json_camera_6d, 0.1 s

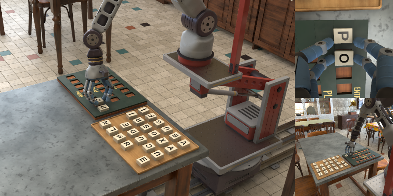R -195 7 1683, 7 96 26, -83 20 -52, 34, tips 18 -25 146, 18 25 146, -18 26 146, -18 -26 147. Base. Camera 936, 4 -85 -52
{"arm": {"position": [-0.195, 0.007, 1.683], "rotation": [0.555, 0.175, -0.813, -0.828, 0.202, -0.522], "gripper": 0.034, "thumb": [0.018, -0.025, 0.146], "index": [0.018, 0.025, 0.146], "middle": [-0.018, 0.026, 0.146], "ring": [-0.018, -0.026, 0.147]}, "base": [0.000, 0.000, 0.000]}

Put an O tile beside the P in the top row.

{"arm": {"position": [-0.195, 0.011, 1.686], "rotation": [0.544, 0.142, -0.827, -0.832, 0.223, -0.509], "gripper": 0.034, "thumb": [0.018, -0.025, 0.146], "index": [0.018, 0.025, 0.146], "middle": [-0.018, 0.023, 0.146], "ring": [-0.018, -0.022, 0.147]}, "base": [0.000, 0.000, 0.000]}
